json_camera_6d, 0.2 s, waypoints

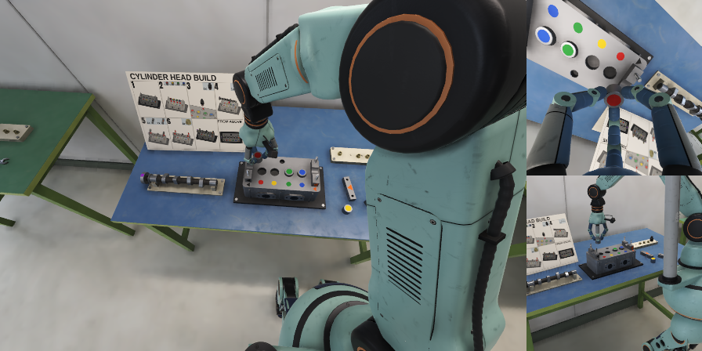R -18 -64 664, 0 49 87, -100 -3 2, 25, tips 0 -21 146, 18 10 146, -18 10 146. Base. Camera 736, 0 -49 -87
{"arm": {"position": [-0.018, -0.064, 0.664], "rotation": [-0.038, 0.870, -0.492, -0.999, -0.035, 0.017], "gripper": 0.025, "thumb": [0.000, -0.021, 0.146], "index": [0.018, 0.010, 0.146], "middle": [-0.018, 0.010, 0.146]}, "base": [0.000, 0.000, 0.000]}

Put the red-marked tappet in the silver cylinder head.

{"arm": {"position": [-0.006, -0.043, 0.695], "rotation": [-0.064, 0.867, -0.495, -0.998, -0.051, 0.038], "gripper": 0.010, "thumb": [0.000, -0.014, 0.143], "index": [0.007, 0.004, 0.141], "middle": [-0.008, 0.005, 0.142]}, "base": [0.000, 0.000, 0.000]}
